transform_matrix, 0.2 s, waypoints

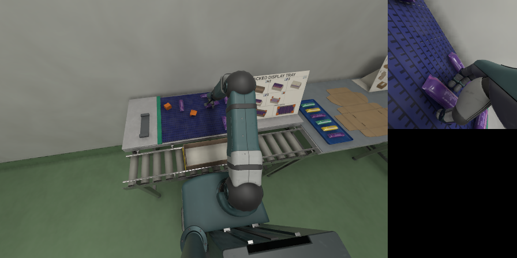R 722 -62 880, 6 -21 -98, 99 17 2, 50, tips 15 14 124, 21 79 125, 4 80 125. Base. Head -7 56. Camera 10 164 1610, 56 -7 -83, -12 -99 0
matrix: -0.163 0.985 0.056 0.722 0.963 0.171 -0.207 -0.062 -0.213 0.020 -0.977 0.880; gripper: 0.050; thumb: 0.015 0.014 0.124; index: 0.021 0.079 0.125; middle: 0.004 0.080 0.125
base: 0.000 0.000 0.000
head: -0.121 0.976

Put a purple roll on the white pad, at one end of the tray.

matrix: -0.163 0.986 0.040 0.721 0.964 0.167 -0.205 -0.067 -0.208 0.005 -0.978 0.879
